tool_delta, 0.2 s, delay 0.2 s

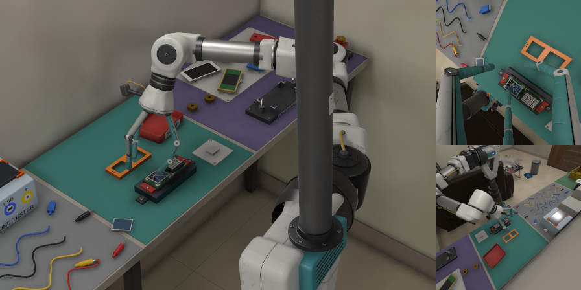R -162 1171 1351, -25 92 -32, 56 40 72, 80, tips 0 -43 197, 42 24 200, -42 24 200. Camera 1248, 1 63 77, 100 -2 0

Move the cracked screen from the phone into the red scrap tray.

R467506502514500500469t500512472i486492472m515492471
